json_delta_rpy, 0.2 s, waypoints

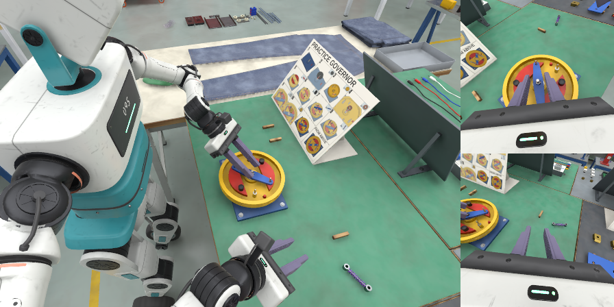R 516 -255 150, 68 40 -61, 50 -86 0, 35. L 451 34 87, 64 -37 -68, -51 -86 0, 39. Base. Camera 359 -446 735, 3 65 -76, 100 -5 0

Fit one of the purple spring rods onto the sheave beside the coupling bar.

{"right": {"position": {"x": 38.0, "y": -8.0, "z": -14.9}, "rotation": {"roll": 0.3, "pitch": -0.5, "yaw": 1.0}, "grip": 0.51}, "left": {"position": {"x": -0.3, "y": 6.0, "z": 41.8}, "rotation": {"roll": 0.1, "pitch": 0.0, "yaw": 0.0}}, "base": {"forward": 0.1, "left": 0.0, "turn_left": 0.0}}
